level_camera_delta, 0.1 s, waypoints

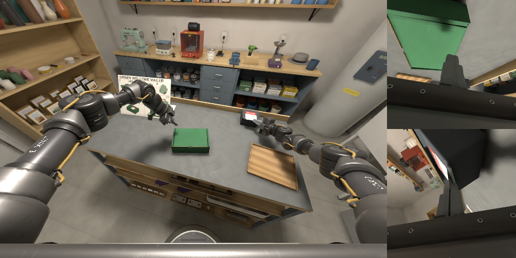R 426 611 647, -34 33 88, -12 91 -39, 0. L -106 554 562, 47 87 12, 1 -14 99, 0. Base. Head 0 47. Camera 702, 0 73 68, 100 0 0

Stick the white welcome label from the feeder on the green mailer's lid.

R499504499497500500499 L500501500 B500500501 E498497
